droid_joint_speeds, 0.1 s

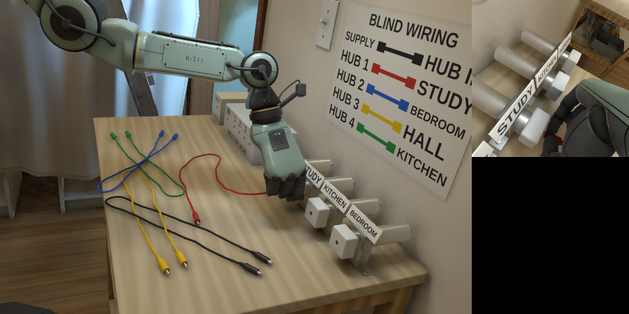R joints 16 31 55 -20 -70 80, 701 -222 884, 18 25 -95, 6 -97 -25, 0, tips 22 44 128, 25 68 131, 8 54 76, -14 52 67. Torso joints 807. Base. Camera 314 -866 1315, 35 83 -44, 94 -34 11

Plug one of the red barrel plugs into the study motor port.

[-0.01, 0.04, -0.07, -0.01, 0.02, 0.02, 1.00, 0.000, 0.000, 0.000, 0.000, 0.000, 0.000, 0.000, 0.000, 0.000, 0.000, 0.000, 0.000, 0.000, 0.000, 0.000, 0.00]
